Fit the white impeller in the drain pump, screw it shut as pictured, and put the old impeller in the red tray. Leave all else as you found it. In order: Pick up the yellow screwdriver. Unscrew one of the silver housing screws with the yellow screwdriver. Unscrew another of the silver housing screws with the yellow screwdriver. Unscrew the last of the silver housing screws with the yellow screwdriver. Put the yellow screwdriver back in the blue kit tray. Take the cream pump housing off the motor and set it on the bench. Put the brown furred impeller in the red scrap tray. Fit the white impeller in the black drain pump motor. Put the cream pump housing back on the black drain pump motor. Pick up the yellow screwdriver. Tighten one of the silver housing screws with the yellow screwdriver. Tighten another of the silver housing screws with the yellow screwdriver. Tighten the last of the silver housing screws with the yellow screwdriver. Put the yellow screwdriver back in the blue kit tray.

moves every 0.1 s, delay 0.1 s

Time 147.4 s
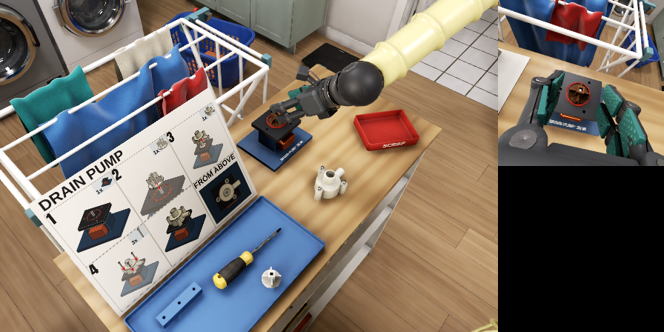C550 R528661428447570548568500574058e657572450

R495508505
R491516511
R489517512
R490514510
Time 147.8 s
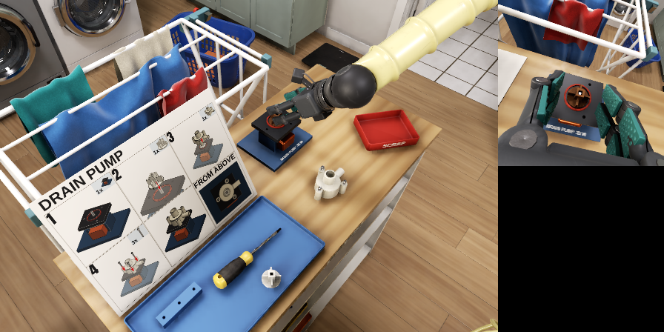C550 R526665431448570548568500574058e655574450

R492512508
R493510507
R493508506
R494507505
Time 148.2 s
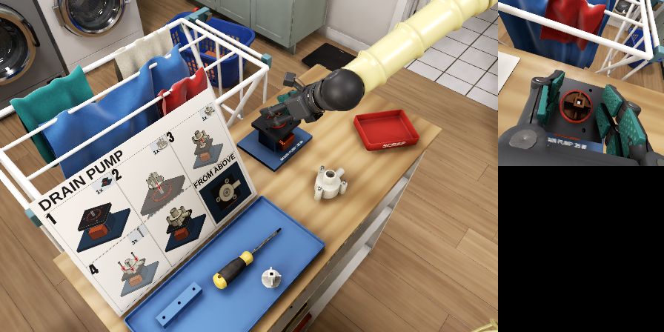C550 R522670435448570548568500574058e652576450

hold
hold
R500499499500500500460
R500499499500500500460
